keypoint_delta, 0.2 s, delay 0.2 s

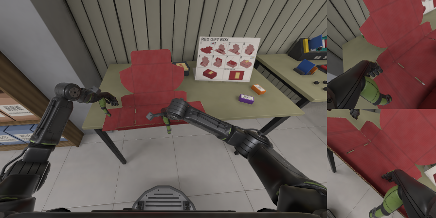R 15 530 359, 3 99 -11, -26 11 96, 96, tips 16 -8 123, 21 105 125, 4 110 124, -12 107 121, -28 103 103. L -278 484 427, 29 95 -12, -14 -8 -99, 69, tips 15 -5 125, 21 -89 125, 4 -89 125, -12 -90 122, -28 -91 108. Base. Head 0 49. Camera 1333, 0 75 66, 100 0 0

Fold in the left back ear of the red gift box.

R501516505503492487503506485t500500500i500502500m502500502r500500500l500501500 L507514567524496501502498512t500500500i500500500m500501500r500500500l500499500 B500500500 E501500
